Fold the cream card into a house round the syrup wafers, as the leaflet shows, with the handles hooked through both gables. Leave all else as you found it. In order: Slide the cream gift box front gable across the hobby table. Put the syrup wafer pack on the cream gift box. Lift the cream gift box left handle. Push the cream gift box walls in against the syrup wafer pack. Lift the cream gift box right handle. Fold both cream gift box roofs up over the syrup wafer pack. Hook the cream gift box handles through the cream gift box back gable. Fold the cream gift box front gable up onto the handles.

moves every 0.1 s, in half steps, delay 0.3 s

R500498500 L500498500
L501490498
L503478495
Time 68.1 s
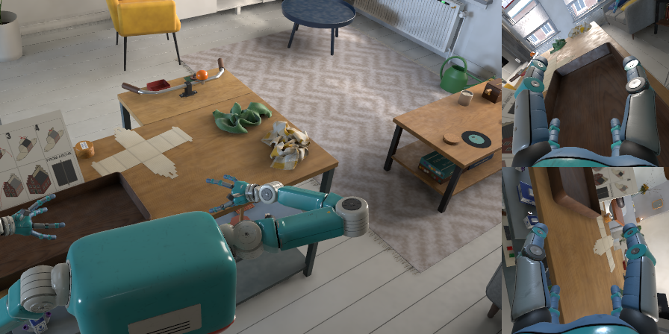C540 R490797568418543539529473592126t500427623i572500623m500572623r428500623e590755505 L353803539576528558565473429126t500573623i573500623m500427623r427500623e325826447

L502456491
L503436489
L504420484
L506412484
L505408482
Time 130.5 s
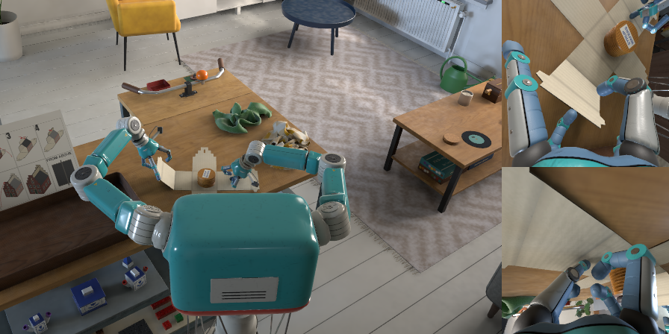C540 R501834631461588528408460499004t500502624i520500591m500519591r480500591e589780589 L431813626553585504584447506043t500529611i595500610m500473610r406500611e383778555

Rt500485506 Lm500499501
Rt500486506 L502500501
hold
hold
hold
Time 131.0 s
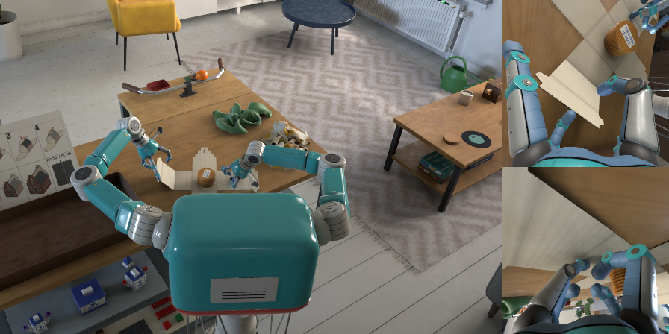C540 R501834631461588529409460499006t500500623i520500591m500519591r480500591e589780589 L431813626553585504584447507045t500529611i595500610m500470611r406500611e383779556

R506498498 L494502500501500502500
R510486499 L489504499501500504500
R525472499 L495506497500500508500
R540460501501500502500t500491504 L508506498499500511500
R555460502501500504500t500504498e557478489 L532504501498500515500
R568470503502498506500t500511495e568480484 L553506503499500517500
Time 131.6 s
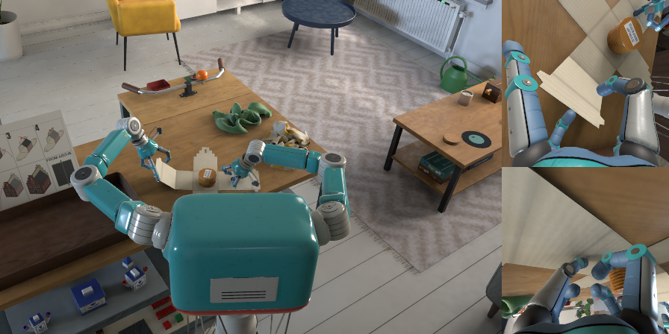C540 R502833631461588528408460499011t500495626i520500591m500519591r480500591e590779590 L429814626552585504585448506046t500529611i595500610m500470612r406500611e383778555

R574484503500498506500t500511495 L563512502500500515500m500501499
R575496505500498506500t500507497 L566520503500500513500
R570508504500498506500 L561530502500500513500
R561516502502498508500t500502499 L555540502499500511500m500501500
R544524501502498506500 L538546501500500508500m500501500
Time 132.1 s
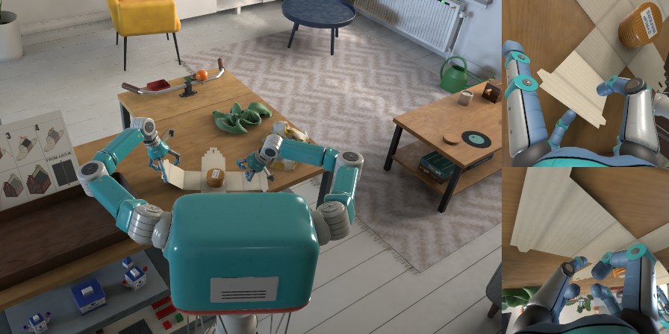C540 R519825632458586528410456498009t500497624i520500591m500519591r480500591e609775585 L440818627539592503592461507045t500529611i595500610m500470611r406500611e390778562

R525526501 L521546500502500506500
R510522499501500502500 L510538497
R504518499 L503528497
R500512500 L501516498
R498506499 L499508498
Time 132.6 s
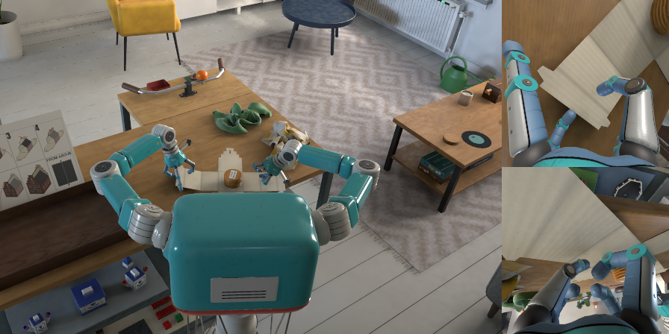C540 R531831633453584528412452496006t500500623i520500591m500519591r480500591e618779579 L451830628531595503595469507045t500529611i595500610m500471611r406500611e396782566

hold
hold
Lm500500501
hold
hold
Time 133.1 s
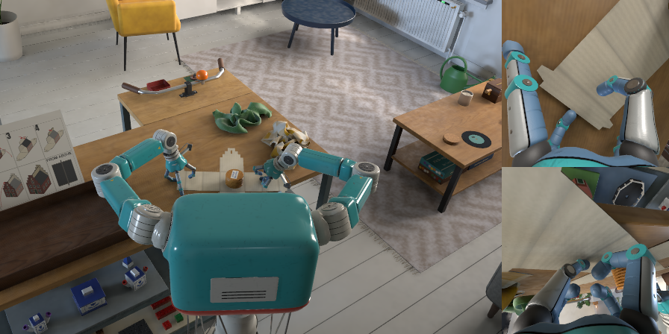C540 R531834633453583528413452496006t500500623i520500591m500519591r480500591e618780579 L451833628531595503595469507044t500529611i595500610m500472610r406500611e396784566

R499500498 L502500499500502500500m500499502
R499502498500502500500
R497504497 L502498499499504498500
R495506497500504500500 L502498499499504498500m500498502
R497506497 L504498501
Rt500497502 L506498500500502500500
R499504498 L506498500
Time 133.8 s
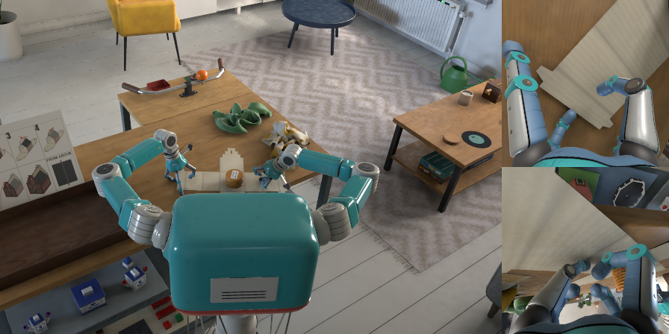C540 R531835632453583529413452498004t500502622i520500591m500519591r480500591e617781580 L451833628531595502595469505044t500529611i595500610m500472611r406500610e396783566

Rt500495503 L506500500
hold
Rt500494504 L504500499m500501501
Rt500493504 Lm500502501
Rt500492504
Rt500492504 Lm500503500
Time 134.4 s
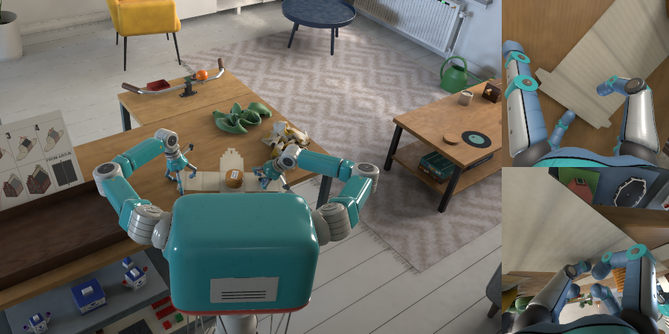C540 R531835632453583530413452498003t500503621i520500591m500519591r480500591e617781579 L452833628530595502595470505047t500529611i595500610m500469612r406500610e397783566

Rt500491504
Rt500491505 L504498499m500503500
Rt500491505 L504494499499500496500m500504500
Rt500490505 L504490499500500494500r497500497
R499506498t500490505 L502486499502500493500m500505499
L502480499502500491500
Rt500489505 L502478501499500490500m500506498
L504476501499500490500
Rt500489506 L506474500501500489500m500506498
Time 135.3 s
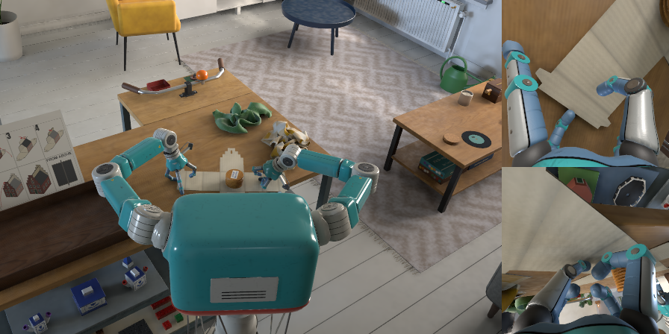C540 R531834632453583530413451498004t500502622i520500591m500519591r480500591e617781579 L452831628534594502594466505047t500529611i595500610m500469613r406500610e396783566

L506472500500500487500m500506498
Rt500489506 L510470499500500487500
L512468498500502487500
Rt500488506 L515466500500502485500
L517466501502500485500
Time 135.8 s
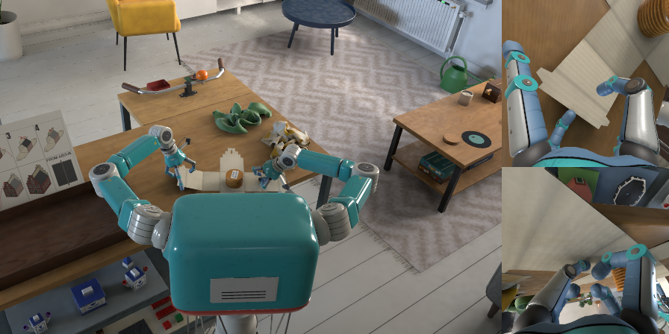C540 R531834632453583530413451498004t500501623i520500591m500519591r480500591e617781580 L452825628542591502591458505045t500529611i595500610m500471611r406500610e394782565

Rt500487505 L519466501502500485500
L519466501500500485500m500502500
Rt500487505 L517474501498500488500
L513480500500500492500m500500501
Lm500499501
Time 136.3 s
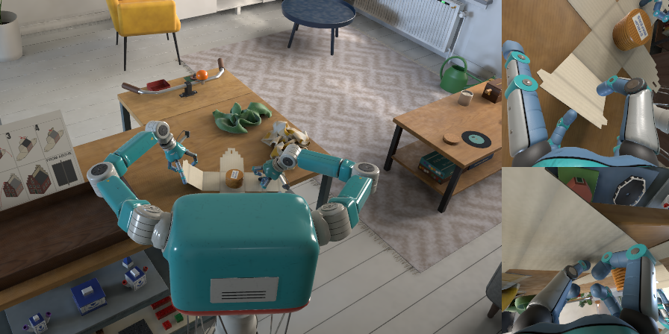C540 R531834632453583530413451498005t500501623i520500591m500519591r480500591e617781579 L456817628552585503585448504042t500529611i595500610m500474610r406500610e394782564

Lm500498501
Rt500487506 L502498499m500498501
Lm500498501
L500500500m500498501
L491506498501500504500
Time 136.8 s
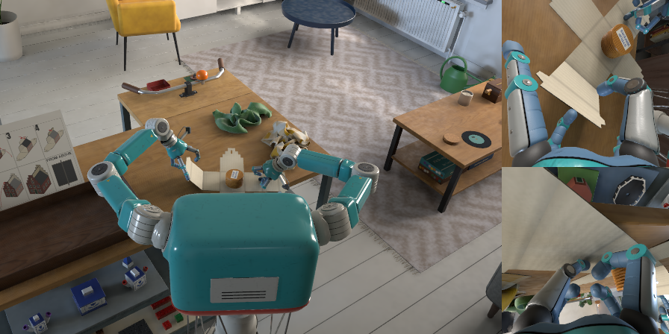C540 R531834632453583530413451498005t500501622i520500591m500519591r480500591e617781580 L459813628557582503582442504043t500529611i595500610m500473610r406500610e394781565

L480516498500500508500m500499501
L466522498500500513500
Rt500487507 L456522499499500517500
L468502499499500519500
L494484500499500519500
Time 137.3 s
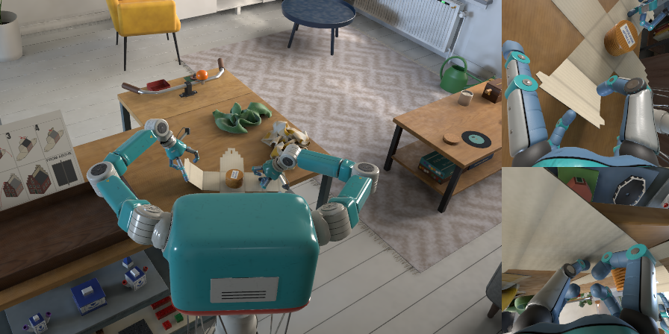C540 R530834632453583530413451498005t500500623i520500591m500519591r480500591e617781580 L457815628555583503583445504045t500529611i595500610m500470611r406500610e393782564

Rt500485506 L526478503501500516500m500501499
Rt500488505 L553484503500500513500
L568492503499500511500
Rt500487505 L571502502498500509500
Rt500485506 L571514502500500508500
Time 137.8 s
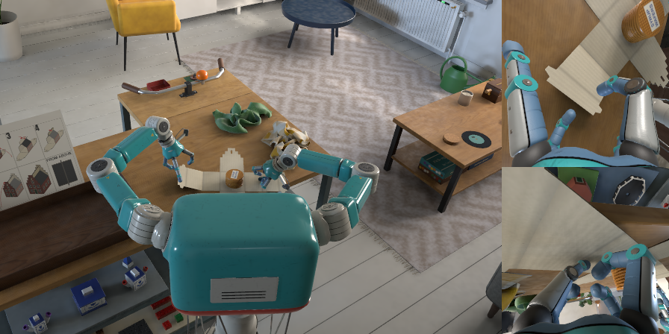C540 R531834632453583530413451498005t500501624i520500591m500519591r480500591e617781580 L454815628540592502592460504045t500529611i595500610m500471611r406500610e397777567

L568526503502500506500
Rt500485506 L559534503501500504500
L551544502499500504500
L535548500
L519550501
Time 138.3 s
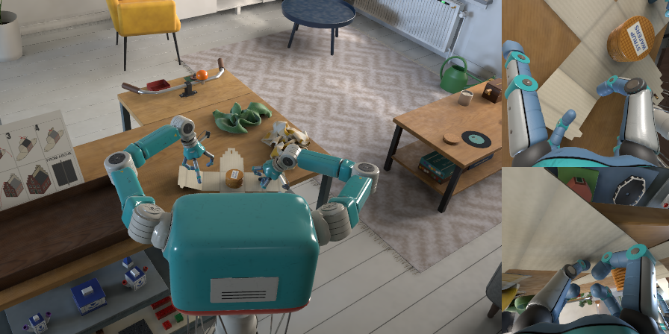C540 R531834632453583530413451498005t500501623i520500591m500519591r480500591e617781580 L471818629533594502594467504045t500529611i595500610m500471611r406500610e407777573

L506542500
L502528499
L501516498
Rt500486507 L501510498
L502506499m500499501
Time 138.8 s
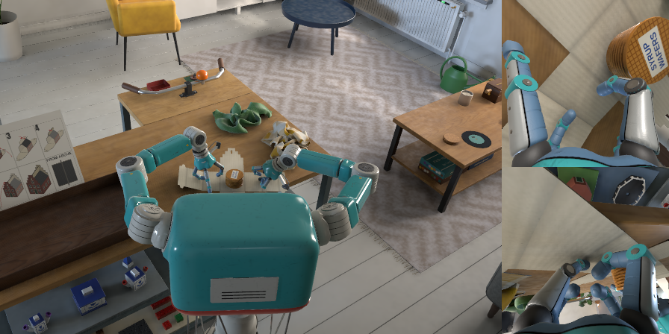C540 R530834632453583530413451498006t500500623i520500591m500519591r480500591e617781580 L479831629531595501595469505045t500529611i595500610m500471611r406500610e414783575

hold
hold
R501510498t500485506 L500504500m500499502
R499510498t500484506 L498504499
R493508498 L493504498m500498503
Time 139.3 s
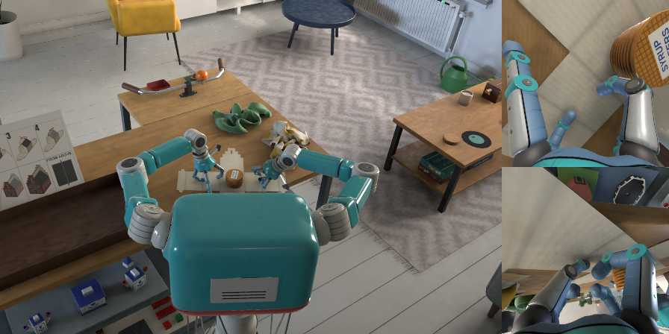C540 R530834632453583530413451498006t500500624i520500591m500519591r480500591e617781580 L479833629531595502595469505044t500529611i595500610m500472610r406500610e415783575

R485508498t500485506 L485502498
R474508497 L475502499m500496503
R466510498t500488505 L466502500m500495503
R461510497t500489505 L460502499m500494503
R460510498t500490504 L458504498
R458510498 L456504499m500493503
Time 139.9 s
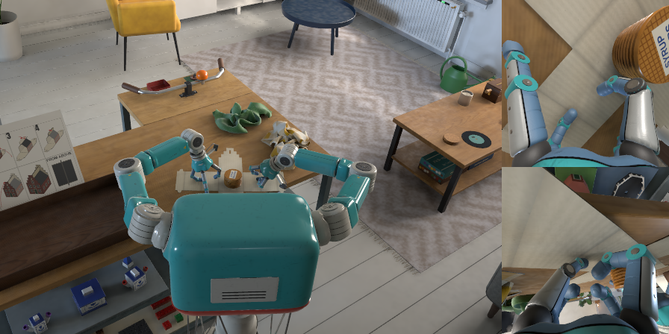C540 R527833632453583530413451498009t500497624i520500591m500519591r480500591e615781581 L475833629531595502595469504042t500529611i595500610m500474611r406500610e412784574

R458510498t500491504 L456504499m500492503
R457510496 L456504499
R457510496t500491504e464502513 L458504498m500491503
R460510498t500492504 L458504498
R463508496 L460504499m500490503
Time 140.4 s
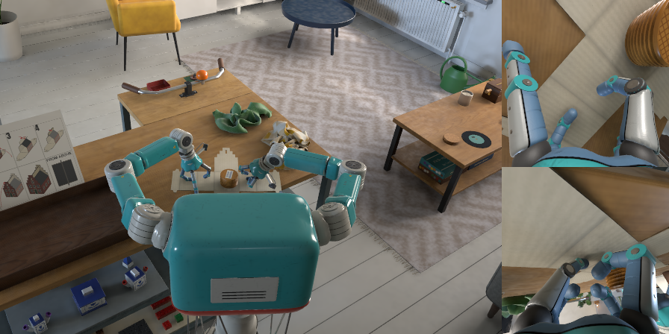C540 R516833632453583530413451498008t500498624i520500591m500519591r480500591e607782584 L465833629531595502595469504042t500529611i595500610m500474611r406500610e405783571

R472508496t500492504 L468504499
R480508498t500492504 L479504498
R489508499t500492504 Lm500491503
Rt500492504 L496506499m500491503
L498506499
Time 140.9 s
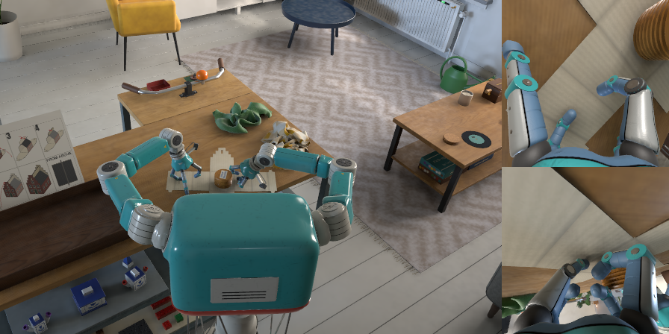C540 R507834632453583530413451498007t500499624i520500591m500519591r480500591e598782587 L456832629531595502595469504044t500529611i595500610m500471611r405500610e399783568

Rt500492504
L498504499
R503498497 L498494499
R507490494 L497482497500500500500
R520478492t500493503 L495466497501500502500m500494503
R535468492t500494502 L494456495501500504500m500502500
R550470493t500503499 L486460496499500504500m500506498
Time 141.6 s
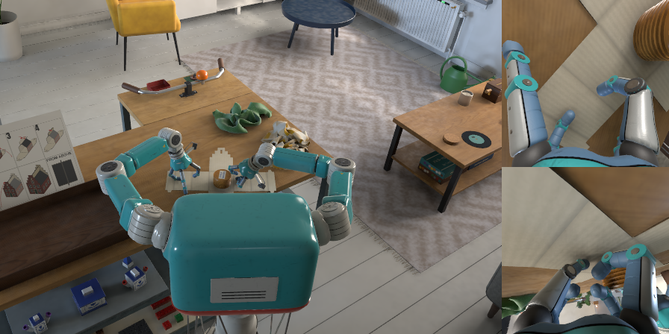C540 R507833631453583530413451498008t500497625i520500591m500519591r480500591e599782587 L455831629531595502595469505050t500529611i595500610m500465613r405500610e399782568

R562478498t500507497 L480470498m500507498
R571484500t500507497 L477478499499500502500m500505498
R573486501 L474482497499500504500
R573490501 L470488497501500504500
R573496501e555488469 L468492497501500504500
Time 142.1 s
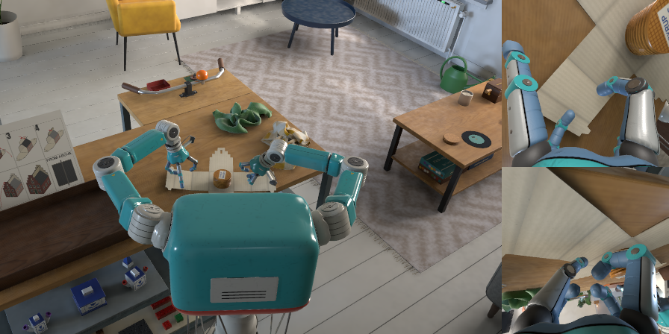C540 R522827630453583530412452499007t500498624i520500591m500519591r480500591e612778583 L451823628528596501596472505046t500529611i595500610m500470612r405500610e397777567

R574500503e551488468 L463496496499500504500
R572504503e548490467 L463500496499500504500
R563508502 L466508498
R548512500 L472514498501500504500
R529516500 L484518496
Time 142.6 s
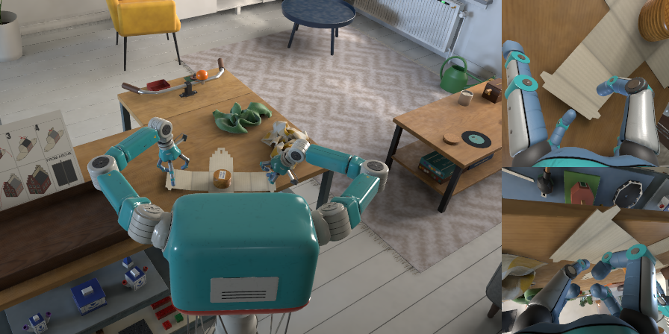C540 R542827631453583530413452498006t500500624i520500591m500519591r480500591e626775575 L442821628524597501597476505045t500529611i595500610m500471611r405500610e393775565

R515518500 L493522496499500502500
R506516498 L496518499499500502500
R502510499 L500512500
L501504498
hold
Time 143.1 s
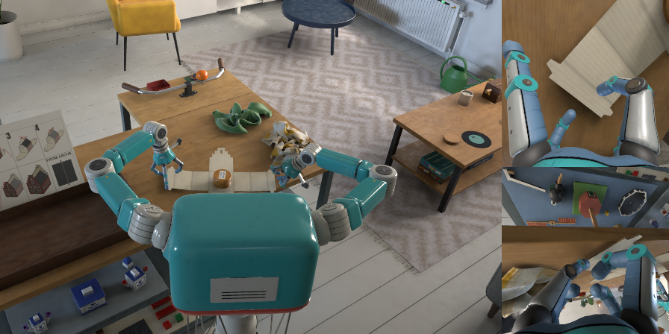C540 R549832631453583529413452499006t500500624i520500591m500519591r480500591e630777571 L437827628522598501598478505045t500529611i595500610m500471611r405500610e392777564

L499498498
hold
R499498498
R498500499501500502500 L502502499
R498504499501500504500 L504506499501500498500
R495504497501500504500 L506510498501500496500
R493504498501498504500 L508508498501500496500
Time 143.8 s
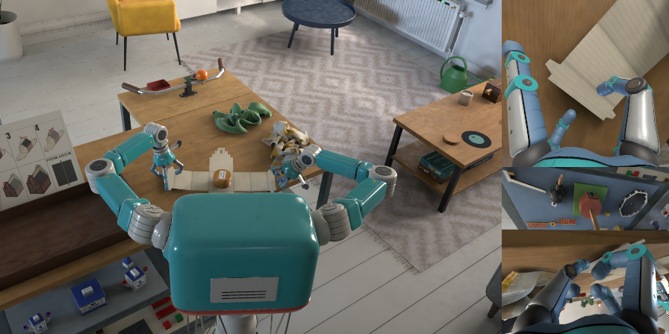C540 R549832631453583529413452499006t500500624i520500591m500519591r480500591e630777571 L438828628521598501598479505045t500529611i595500610m500471611r405500610e392778564

R491502498 L510504499
R491498498 L510500499499500498500
R491496498 L508498498
R493496498t500500499 L506496498
R495498497
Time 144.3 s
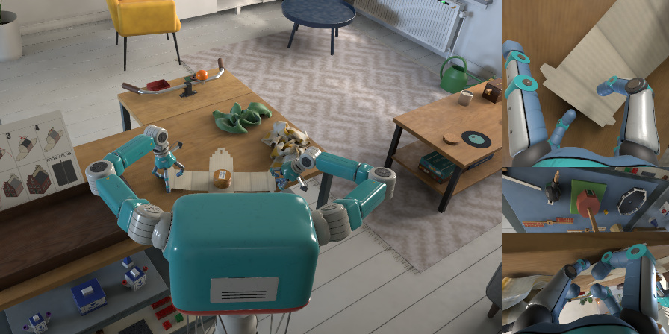C540 R548834631451582529414449498006t500500624i520500591m500519591r480500591e630779571 L439830628524597501597476505045t500529611i595500610m500471611r405500610e392780564

Rt500502499
Rt500502499
Rt500503499
hold
hold
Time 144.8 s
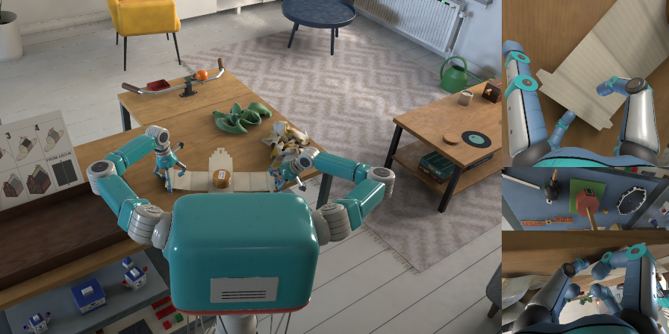C540 R546834631451582530414449498007t500498624i520500591m500519591r480500591e629779572 L440830628524597501597476505046t500529611i595500610m500470611r405500610e393780564

Rt500503498 Lm500503500
R498494499499500502500 L503496497
R498492499 L503494497501500498500m500503499
R499490498501500502500t500501500 L502490499501500496500m500503499
R499486498t500499501 L500486500500500494500
R499484498501500502500 L502482499500500492500
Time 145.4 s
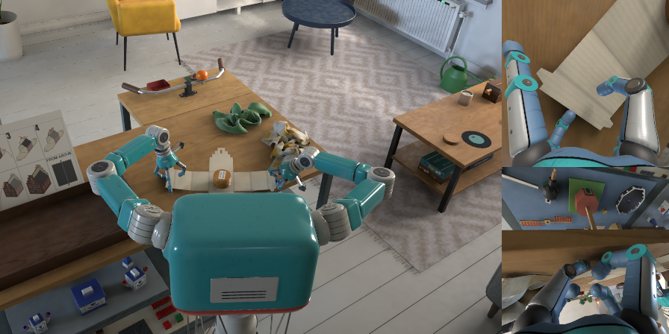C540 R546834631450582529415448498005t500501622i520500591m500519591r480500591e629779572 L441830628525597501597475505046t500529611i595500610m500470612r405500610e392780564

R498482499501500504500 L501482498502500491500
R498478499501498504500 L503480497502500491500
R497478497501498504500 L504478499501500489500
R495476497502498506500 L506476500500500487500
R493476498 L506476498500500487500
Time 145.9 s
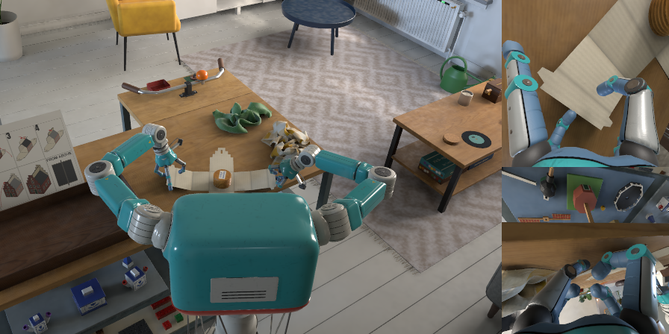C540 R546830631448580529416446497006t500500623i520500591m500519591r480500591e630778571 L441826628532595502595468504044t500529611i595500610m500472611r405500610e391779563

R491476498499500504500 L508474498500500487500
R489476499500498506500 L508474500500500487500
R489476499502498506500 L510474499500500485500m500500499
R487476498502498506500 L512474498500500485500
R482476497502498506500 L513476500502500485500
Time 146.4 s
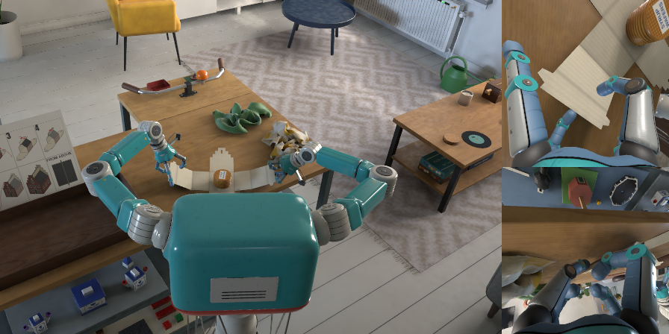C540 R543824631444577529419442496006t500500624i519500591m500519591r480500591e630777571 L444820628543590502590457504044t500529611i595500610m500472611r405500610e390779562

R482478497502500506500t500501499 L515478500502500487500
R487482498501500504500 L510482499501500489500m500500501
R491488498 L508488498500500492500
R494494500501500502500
R498496499
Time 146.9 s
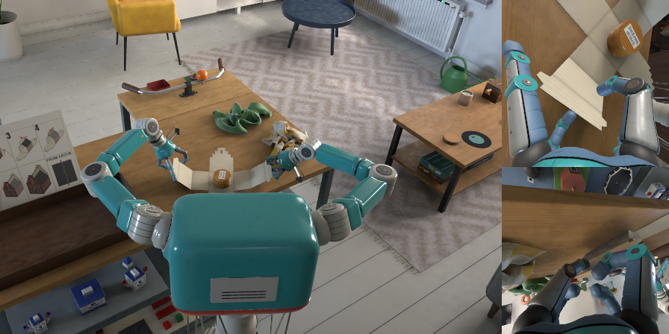C540 R540819631440574529421439494006t500500623i519500591m500519591r480500591e630776571 L447814628553585503584447504045t500529611i595500610m500471610r405500610e389779561

Lm500501501
hold
Ri500500501
hold
hold
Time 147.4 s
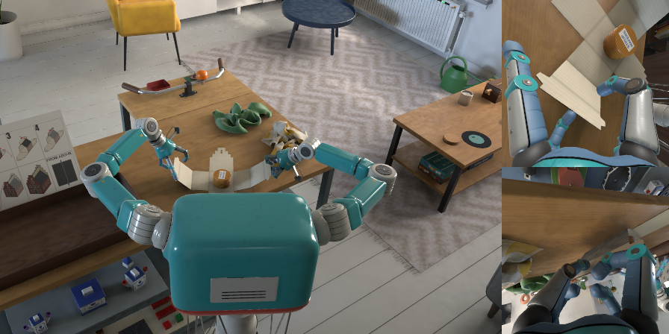C540 R539818631439574529422438494006t500500623i519500591m500519591r480500591e629776572 L447813628556583503583444504045t500529611i595500610m500471611r405500610e389780561

R499498498
R498500499
R495502497
R493504498i499500500
R493506498
R494506500i500500499
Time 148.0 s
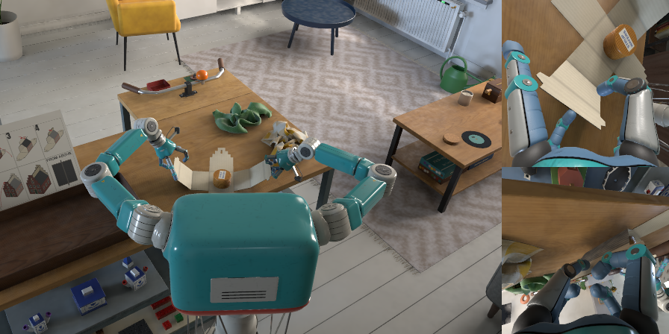C540 R539818631439574529422438494006t500500623i519500592m500519591r480500591e629776572 L447813628556583503583444504045t500529611i595500610m500471611r405500610e389780561

R496504499
R498504499 Lm500499500
hold
hold
hold
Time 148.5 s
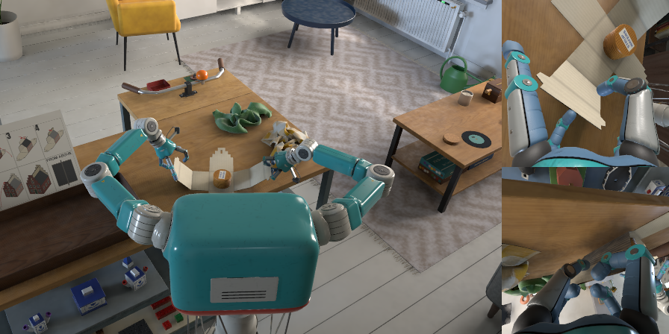C540 R537820631439574529422438494006t500500623i519500590m500519591r480500591e628777573 L447814628556583503583444504045t500529611i595500610m500471611r405500610e389780561

R499498498 Lm500501500
R497498497
R495500497
R493500498i501500501
R491502498
R491502498 Lm500502500
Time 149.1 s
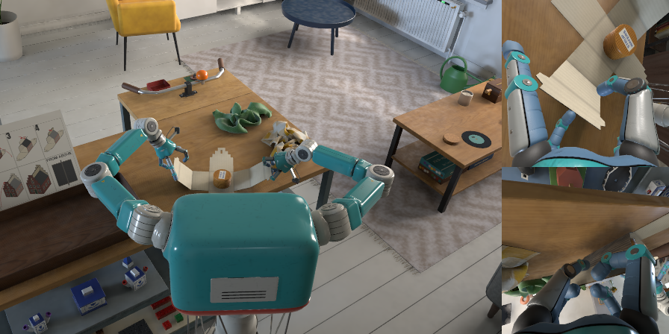C540 R537821631439574529422438494006t500500623i519500590m500519591r480500591e628778573 L447814628556583503583444504046t500529611i595500610m500470611r405500610e389780561

R493502498
R496500499
R498498499
Rr501500500
hold
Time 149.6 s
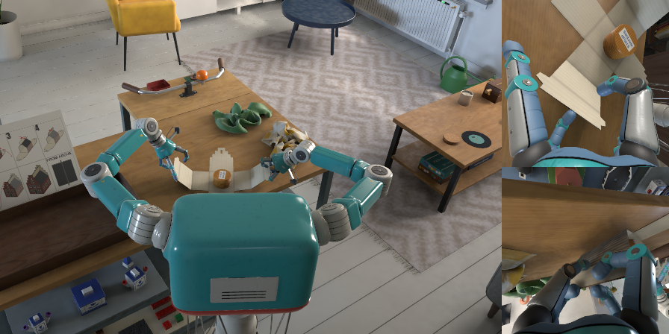C540 R535822631439574529422438494006t500500623i520500591m500519591r480500591e626779574 L447814628556583503583444504045t500529611i595500610m500471611r405500610e389780561

hold
R498498499
R495498497 Lm500500501
R493498498 Lm500499500
R493498498i499500500
R494498500
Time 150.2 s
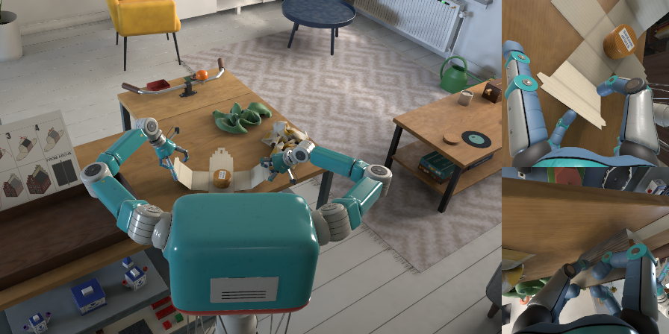C540 R534822631439574529422438494006t500500623i520500591m500519591r481500591e626779574 L447813628556583503583444504044t500529611i595500610m500471611r405500610e389780561

R493498498
R493498498 Lm500501500
hold
hold
hold
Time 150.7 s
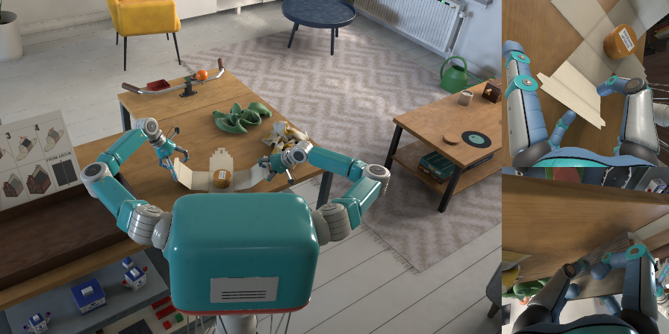C540 R532822631439574529422438494006t500500623i519500591m500519591r481500591e625779575 L447814628556583503583444504045t500529611i595500610m500470611r405500610e389780561

R502494499501500502500r499500500 L482514497500500506500
R506494498501498504500 L463532496500500515500
R506494498500498506500e510496493 L460538498499500517500
R506492498500498506500 L466534498499500519500
R506492498502498506500 L474538497500500521500
R506494498502498506500 L482542497500500521500
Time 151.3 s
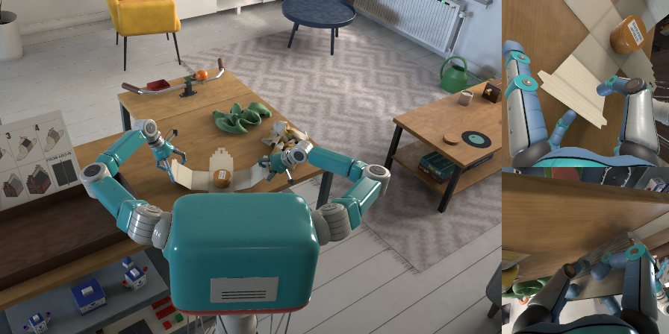C540 R533822631438573529423437493006t500500623i519500591m500519591r481500591e625779574 L443817628551586503586449504045t500529611i595500610m500471611r405500610e388780560

R506494498502500506500 L493540498499500519500
R506494498502500506500 L504534499500500515500
R506494498502498506500 L514522498500500508500
R506494498499498504500 L520510498
R506492498499498504500 L525502501
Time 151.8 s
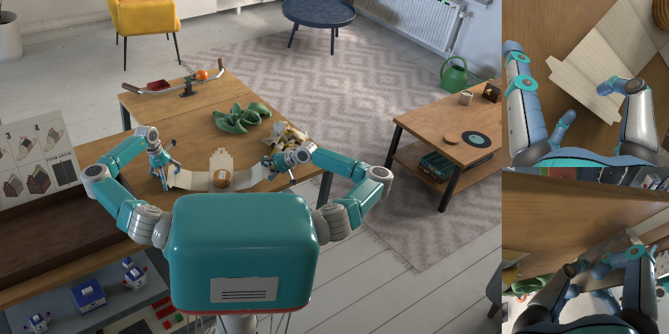C540 R534821631433568529427432492006t500500623i519500591m500519591r480500591e628780572 L437830628534594501594466504045t500529611i595500610m500471611r405500610e390782561

R506492498502498506500 L529498500
R506494498502498506500 L531496499
R506494498502498506500 L529492500m500499501
R506494500502500506500 L523484499501500498500m500499500
R506492500502500506500 L515472500501500496500
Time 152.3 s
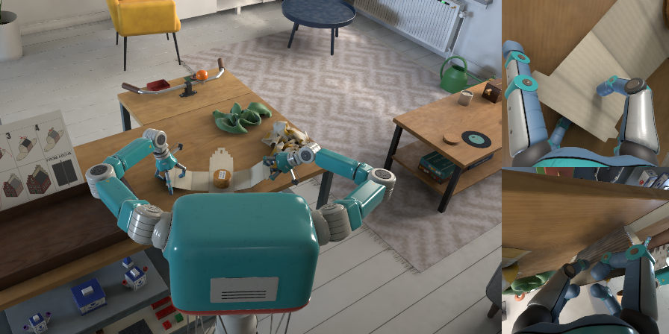C540 R536820631429565528431429490006t500500623i519500591m500519591r480500591e630781570 L443833628531595501595469504044t500529611i595500610m500471611r405500610e393782564

R503492497499498504500 L510456499500500492500
R503494497499498504500 L510446499501500489500
R499494498501498504500 L512446498501500489500
R498494499 L516450499501500489500
R498494499501500502500 L516458499500500492500
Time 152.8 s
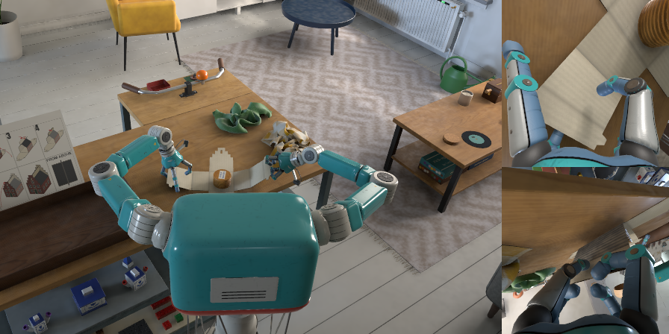C540 R537819631426562527434426489006t500500623i519500591m500519591r480500591e631782569 L448827628534594501594465504045t500529611i595500610m500470611r405500610e394781565

R498492499 L515468500500500494500
R499494498501500502500 L510482499m500501500
R499496498
hold
hold
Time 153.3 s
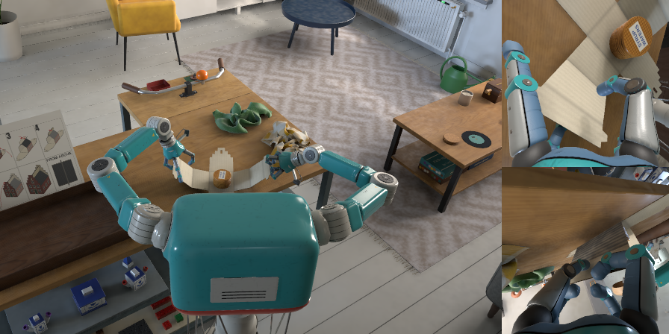C540 R536818631424560527436424488006t500500623i519500591m500519591r480500591e631783569 L452815628543590502590457504046t500529611i595500610m500470611r405500610e394777565

Rt500500501 Lm500501500
hold
L499496496
Lm500501500
hold
Rt500499500
hold
R499496498 L501496498t500503501m500496503
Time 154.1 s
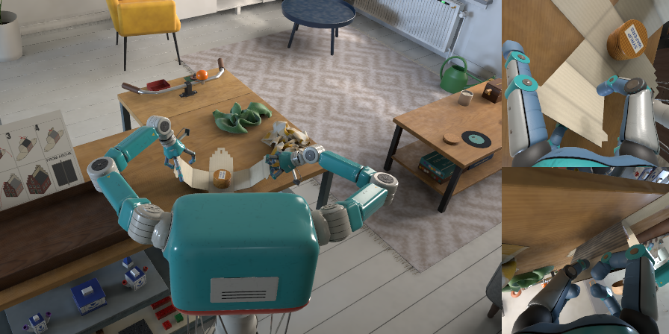C540 R536818631424559527436424488006t500499624i519500591m500519591r480500591e631783569 L452815628543590502590457504045t500529611i595500610m500471612r405500609e394777565

R497492497t500501499 L504492499t500507507m500485512
R493488498501498502500 L506484498499500498500t500515511m500481512
R489482499502498506500t500502498 L512474498t500512509m500482509
R485478498500498508500 L516468499501500496500m500491504
R480474498500496508500 L520464498503500495500m500500501
R479474498502496508500 L520462498501500496500m500505499
R477476499507494508500t500502500 L525464499502500493500t500502500m500506498
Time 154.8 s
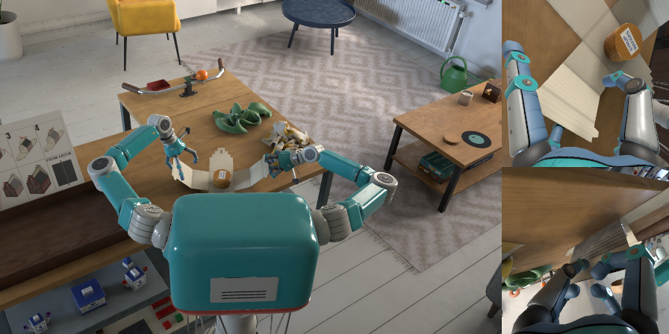C540 R535816631423558527438423487006t500499623i519500591m500519591r480500591e631783569 L454812628544590502590456504077t500542622i595500610m500451624r405500609e394776566

R474480497509492508500 L529466500m500505498
R470484497509490508500t500501500 L531468499505500494500m500504498
R468486497509490508500 L535470498507500494500
R468492497512488507500t500499500 L537472497507500496500
R468496497516486504500 L541474498507500496500
